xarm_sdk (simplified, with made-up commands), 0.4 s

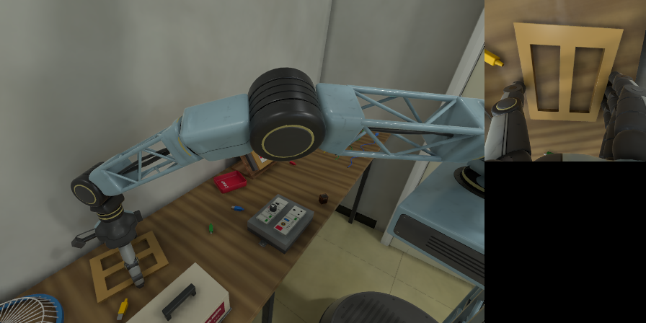R 650 687 822, 0 0 -100, 100 -3 0, 152, tips 0 -88 178, 30 88 179, 0 88 179, -30 88 179. Camera 87 687 1431, 67 -52 -53, -62 -79 -2
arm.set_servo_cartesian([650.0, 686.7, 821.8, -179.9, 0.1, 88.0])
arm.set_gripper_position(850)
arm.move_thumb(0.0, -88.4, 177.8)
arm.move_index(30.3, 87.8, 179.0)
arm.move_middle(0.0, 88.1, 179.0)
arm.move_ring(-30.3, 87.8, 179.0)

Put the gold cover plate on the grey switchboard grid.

arm.set_servo_cartesian([649.1, 686.1, 829.8, -179.9, 0.2, 88.0])
arm.set_gripper_position(769)
arm.move_thumb(0.0, -73.8, 182.3)
arm.move_index(30.3, 79.6, 181.5)
arm.move_middle(0.0, 81.8, 181.2)
arm.move_ring(-30.3, 79.5, 181.6)
